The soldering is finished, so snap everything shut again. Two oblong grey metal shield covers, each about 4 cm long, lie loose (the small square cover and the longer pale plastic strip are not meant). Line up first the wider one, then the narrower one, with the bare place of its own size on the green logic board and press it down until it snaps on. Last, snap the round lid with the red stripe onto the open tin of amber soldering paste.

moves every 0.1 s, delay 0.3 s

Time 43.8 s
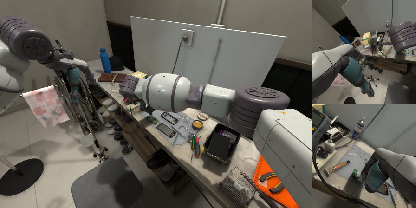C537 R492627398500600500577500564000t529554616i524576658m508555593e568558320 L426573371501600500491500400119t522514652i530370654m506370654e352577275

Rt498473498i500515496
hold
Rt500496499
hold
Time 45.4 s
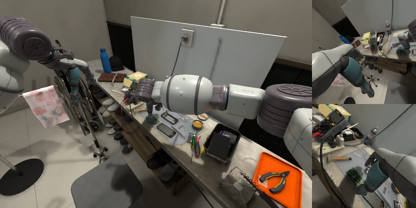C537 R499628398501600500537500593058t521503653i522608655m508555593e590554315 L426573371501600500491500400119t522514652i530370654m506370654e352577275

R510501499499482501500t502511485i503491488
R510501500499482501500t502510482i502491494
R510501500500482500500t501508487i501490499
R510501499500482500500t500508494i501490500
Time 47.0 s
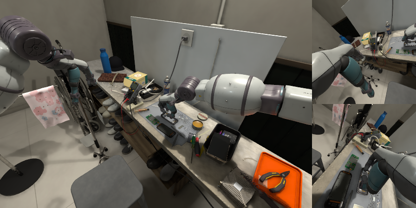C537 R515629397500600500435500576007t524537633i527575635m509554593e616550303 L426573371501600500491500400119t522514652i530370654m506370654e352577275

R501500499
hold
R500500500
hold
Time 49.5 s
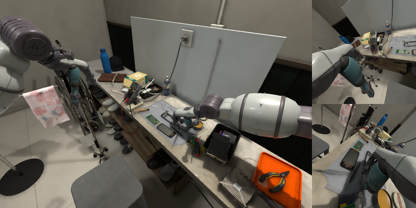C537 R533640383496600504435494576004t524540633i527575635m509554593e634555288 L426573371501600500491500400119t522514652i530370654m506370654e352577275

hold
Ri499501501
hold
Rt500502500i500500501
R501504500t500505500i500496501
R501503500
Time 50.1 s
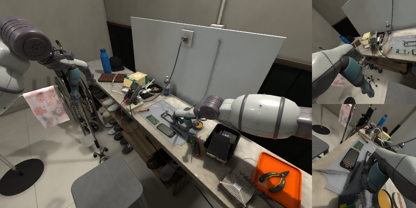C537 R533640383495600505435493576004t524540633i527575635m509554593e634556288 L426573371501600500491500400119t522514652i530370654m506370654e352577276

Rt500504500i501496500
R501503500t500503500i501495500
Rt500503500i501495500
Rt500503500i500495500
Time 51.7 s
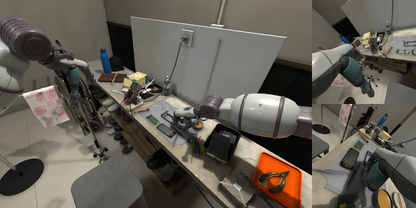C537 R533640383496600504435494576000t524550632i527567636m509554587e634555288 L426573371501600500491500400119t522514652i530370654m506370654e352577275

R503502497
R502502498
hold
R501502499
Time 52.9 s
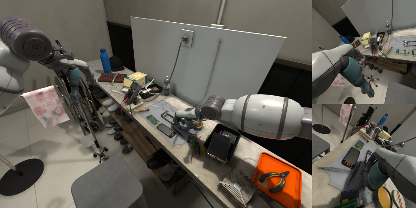C537 R535640381496600504435494576000t524549633i528567635m509554586e636555286 L426573371501600500491500400119t522514652i530370654m506370654e352577275

Rm500501504
hold
Rt500499500i500501500
R500500500498500498500
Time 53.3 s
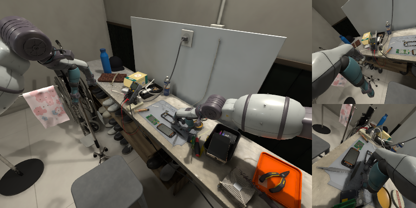C537 R535640381496600504435494576003t524541633i527576636m509553591e636555286 L426573371501600500491500400119t522514652i530370654m506370654e352577275

R500501500497500497500
R500503500
R500505500
R500504500
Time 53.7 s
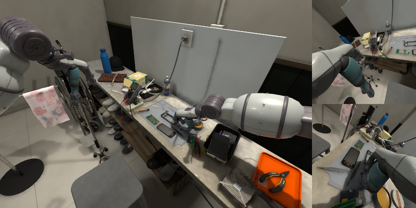C537 R535640381498600502435497576005t524540633i527576636m509555593e635554287 L426573371501600500491500400119t522514652i530370654m506370654e352577275

R500504500
hold
hold
R501500500500501500500
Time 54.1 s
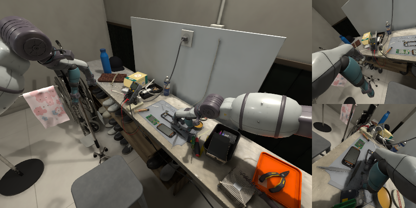C537 R535640382499600502435498576005t524540633i527576635m509555593e635555288 L426573371501600500491500400119t522514652i530370654m506370654e352577275

R501497499i499500500
R502496498500501500500
R502497496 L500500500
R501500497
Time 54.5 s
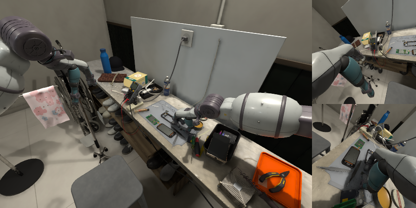C537 R535640381499600502435498576005t524540633i526576636m509555593e635554287 L426573371501600500491500400119t522514652i530370654m506370654e352577275

R500503499
R500505501
R500504500
R500503500
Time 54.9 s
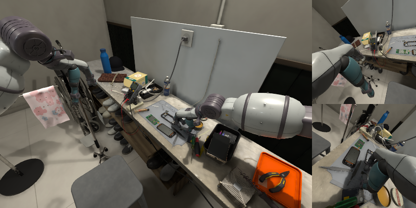C537 R536640380499600502436498577005t524540633i526576635m509555593e636554286 L426573371501600500491500400119t522514652i530370654m506370654e352577275

R500503499
hold
Ri500501501
hold
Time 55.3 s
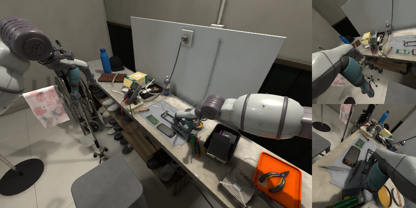C537 R536641380499600502436498577005t524540633i526576635m509555593e636555287 L426573371501600500491500400119t522514652i530370654m506370654e352577275

hold
Rt500504500i500497501
Rt500505500i500496500
Ri501495500
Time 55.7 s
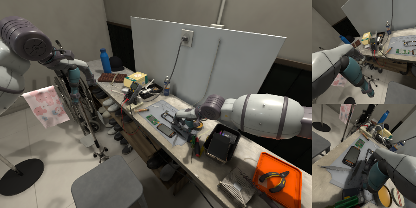C537 R536641380499600502436498577005t524540633i527576635m509555593e636555287 L426573371501600500491500400119t522514652i530370654m506370654e352577275

Rt500504500i501495500
Rt500503500i501495500
Rt500499499i500499500
R501503499t500500499i500499499m500500497
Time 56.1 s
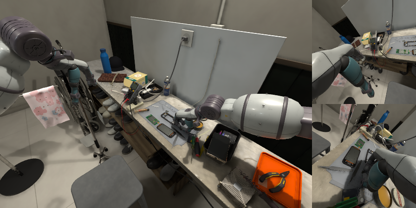C537 R535641380499600502436498577000t524545633i527573635m509555593e636555287 L426573371501600500491500400119t522514652i530370654m506370654e352577275

Rt500502499i500497499m500499496
Rt500503499
Ri500498500m500500496
hold
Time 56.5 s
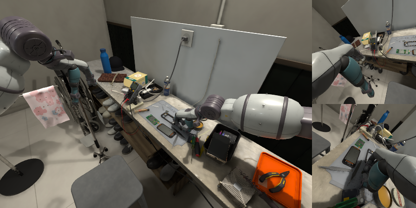C537 R535641380499600502436498577000t524544633i527572635m509555590e636555286 L426573371501600500491500400119t522514652i530370654m506370654e352577275

Rm500500497
hold
R500500500
R500496500
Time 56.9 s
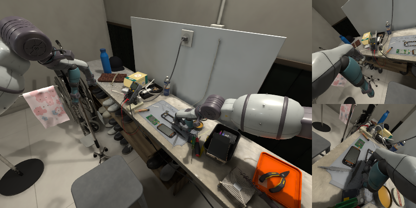C537 R536641380499600502436498577000t524544633i527572635m509554586e636555286 L426573371501600500491500400119t522514652i530370654m506370654e352577275

R499490501
R497482502
R487482507
R472489515499501499500
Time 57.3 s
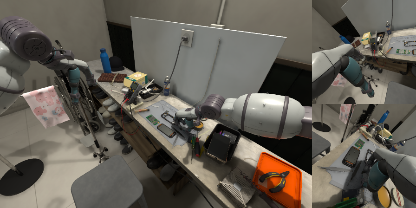C537 R535639380499600502436498577000t524544633i527572636m509554586e636554286 L426573371501600500491500400119t522514652i530370654m506370654e352577275

R459497521498502499500
R453500525499502499500e460501533
R453501525499502499500e457501532
R453500525e455502530
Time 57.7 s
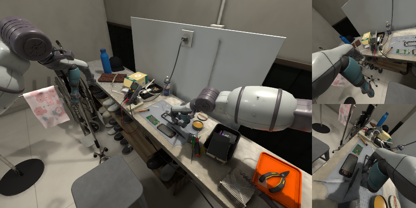C537 R525634386499600500437499577000t524544633i527572636m509554586e628553294 L426573371500600500491500400119t522514652i530370654m506370654e352577276

R454500524500501499500
R457501522500502499500
R463501520
R470501517501501499500
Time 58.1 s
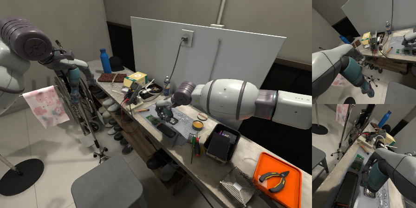C537 R505634396501600498438502579000t524544633i527572636m509554586e609554307 L426573371500600500491500400119t522514652i530370654m506370654e352577275

R478501512
R484502508500501500500
R491502505
R496502502 L501500500
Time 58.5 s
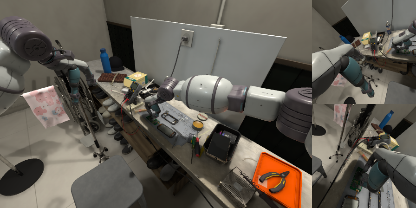C537 R491634404502600498440503580000t524544633i527572636m509554586e594555314 L426573371501600500491500400119t522514652i530370654m506370654e353577275

R500501500501500500500
hold
hold
hold
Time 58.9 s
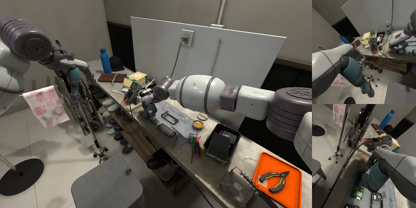C537 R489635404502600497440503580000t524544633i527572636m509554586e591556314 L426573371501600500491500400119t522514652i530370654m506370654e352577275

R500506499500497500500
R499511498500495500500
R499511498
R500507500
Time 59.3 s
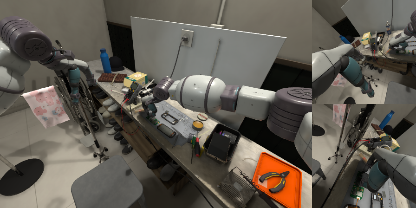C537 R489637404502600498438503579000t524544633i527572636m509554586e592556314 L426573371501600500491500400119t522514652i530370654m506370654e353577275

R500504500
hold
hold
hold
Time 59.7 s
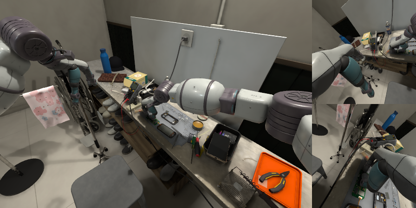C537 R489639404502600498437503578000t524544633i527572636m509554586e591558314 L426573371501600500491500400119t522514652i530370654m506370654e352577275

Rt500501499i500499499
Rt500501500i500499500
Rt500499500i500501500
hold
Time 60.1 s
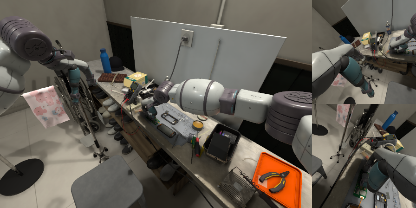C537 R489639404502600498437503578000t524544633i527572636m509554586e591558314 L426573371501600500491500400119t522514652i530370654m506370654e352577275

Rt500498500i500502500
Rt500497500i499503500m500500503
Rm500500505
Ri500502500m500500506
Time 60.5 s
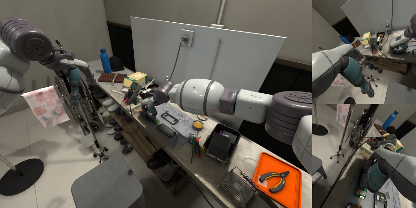C537 R489639404502600498437503578000t524543633i527573636m509554586e591558314 L426573371501600500491500400119t522514652i530370654m506370654e352577275

hold
hold
R500498500m500500501
R500493500
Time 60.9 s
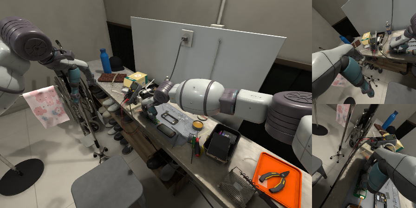C537 R489639404502600498437503578003t524541633i527576636m509554591e591558314 L426573371501600500491500400119t522514652i530370654m506370654e352577275

R504484497
R512474491502500502500
R520472485
R526479480
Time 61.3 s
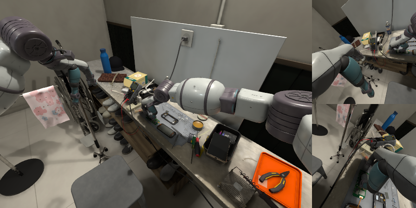C537 R489636403502600498437503578003t524541633i527576636m509554592e593556314 L426573371501600500491500400119t522514652i530370654m506370654e353577275

R520488483 L500500500
R510495492
hold
hold
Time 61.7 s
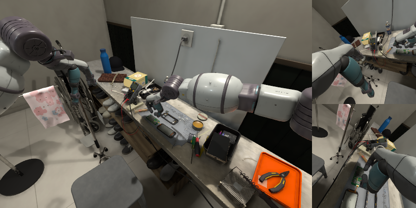C537 R498627397500600500437500578003t524541633i527576636m509554592e606552309 L426573371501600500491500400119t522514652i530370654m506370654e352577275

hold
Rt505502501i499504502m500500502
Rt530515502i498528510m499504521
Rt552535493i500559509m497535555
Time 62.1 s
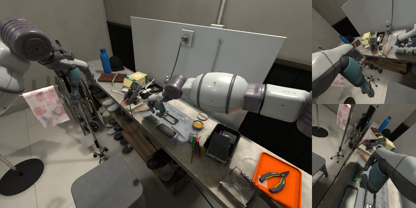C537 R499627396500600500437500578003t524541633i527576636m509554592e606551308 L426573371501600500491500400119t522514652i530370654m506370654e352577275

Rt554554477i505583489m496598553
Rt530564462i512571475m499622517
Rt499557460i511541476m501600477
Rt489535474i507514488
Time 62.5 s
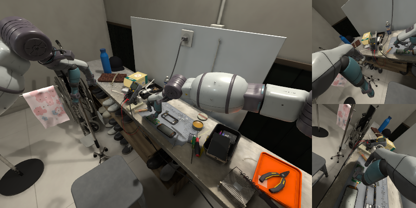C537 R499627396500600500437500578020t575571629i526635645m505589649e606551309 L426573371501600500491500400119t522514652i530370654m506370654e352577275

Rt494513488i501498502m500514488
Rt498492506i493471523m499476517
Rt492472517i489432536m499416526
Rt477456518i490402527m501377488
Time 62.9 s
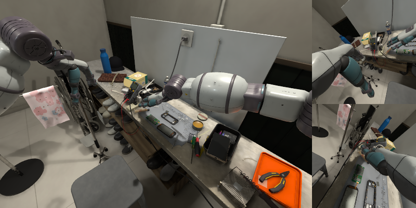C537 R499627396500600500437500578034t578626590i537674623m506688627e606551309 L426573371501600500491500400119t522514652i530370654m506370654e352577275

Rt462446505i497412508m503401450
Rt463456494i500449496m501451442
Rt477472493i501484496m501489473
R500500500t488488495i500498499m501497489
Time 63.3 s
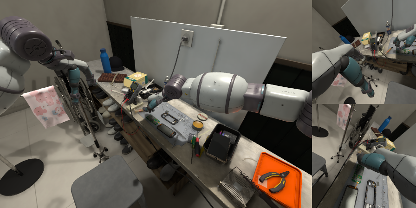C537 R499627396500600500437500578000t556585609i525578658m507566626e606551309 L426573371501600500491500400119t522514652i530370654m506370654e352577275

Rt492496495i500502501
R497502504t496498498i499503501
R491505511t498498498i500502501
R487507516t499499498i500497499e481501509
